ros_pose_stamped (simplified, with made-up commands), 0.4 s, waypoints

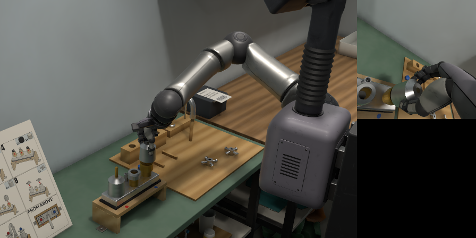R 467 -6 177, 0 -3 -100, 80 -60 1, 37, tips 13 13 104, 20 62 105, 5 63 105, -8 36 47. Base. Camera -210 1127 928, 41 -79 -45, -87 -49 7
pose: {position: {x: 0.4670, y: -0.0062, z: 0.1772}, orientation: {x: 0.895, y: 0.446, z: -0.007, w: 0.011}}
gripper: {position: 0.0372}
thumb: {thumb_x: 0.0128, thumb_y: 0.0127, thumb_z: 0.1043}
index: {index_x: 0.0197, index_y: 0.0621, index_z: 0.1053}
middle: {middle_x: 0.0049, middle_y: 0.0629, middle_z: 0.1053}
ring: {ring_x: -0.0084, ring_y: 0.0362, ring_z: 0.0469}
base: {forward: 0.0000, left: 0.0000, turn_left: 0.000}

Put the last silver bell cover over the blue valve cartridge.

pose: {position: {x: 0.4673, y: -0.0060, z: 0.1531}, orientation: {x: 0.895, y: 0.446, z: -0.006, w: 0.011}}
gripper: {position: 0.0224}
thumb: {thumb_x: 0.0126, thumb_y: 0.0245, thumb_z: 0.1023}
index: {index_x: 0.0192, index_y: 0.0582, index_z: 0.1046}
middle: {middle_x: 0.0049, middle_y: 0.0559, middle_z: 0.1034}
ring: {ring_x: -0.0083, ring_y: 0.0358, ring_z: 0.0472}
base: {forward: 0.0001, left: 0.0000, turn_left: 0.000}
